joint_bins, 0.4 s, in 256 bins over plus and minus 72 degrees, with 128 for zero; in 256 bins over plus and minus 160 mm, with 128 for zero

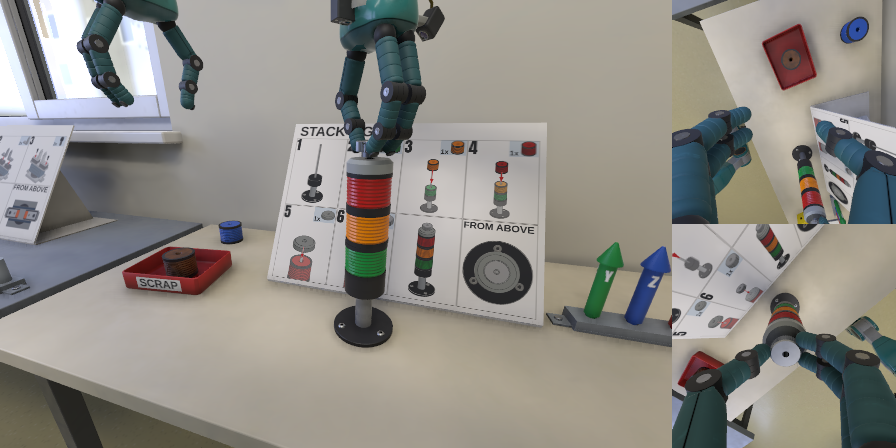R joints 123 25 -75 72 101 -93 -154, 501 84 246, 0 1 -100, -68 -74 0, 25, tips 0 -22 146, 12 20 147, -12 21 147. L joints 109 88 -68 94 -76 101 14, 502 372 298, 0 0 -100, 95 -31 0, 63, tips 0 41 145, 12 -40 146, -12 -39 146. Torso joints 413. Base. Head 17 19. Camera 189 27 256, 90 28 -32, 29 -96 0

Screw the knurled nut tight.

130 129 126 128 130 129 162 15 128 134 126 128 127 126 128 123 127 128 128 128 128 128 128 128 128 128 128 128 128 128 128 128 128 128 127 128 128 128 128 128
